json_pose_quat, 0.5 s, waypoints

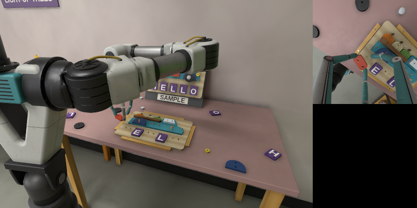R 391 -141 82, 0 0 -100, -6 -100 0, 52, tips 0 -34 199, 24 14 199, -30 18 199. Base. Camera -341 -427 546, 87 14 -47, 15 -99 -1
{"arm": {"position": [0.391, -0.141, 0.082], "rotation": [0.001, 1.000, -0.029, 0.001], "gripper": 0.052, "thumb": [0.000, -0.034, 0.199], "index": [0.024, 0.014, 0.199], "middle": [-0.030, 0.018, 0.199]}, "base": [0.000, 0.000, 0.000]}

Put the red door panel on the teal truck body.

{"arm": {"position": [0.424, -0.277, 0.078], "rotation": [0.001, 0.992, 0.126, -0.003], "gripper": 0.037, "thumb": [0.000, -0.030, 0.199], "middle": [-0.025, 0.012, 0.198]}}
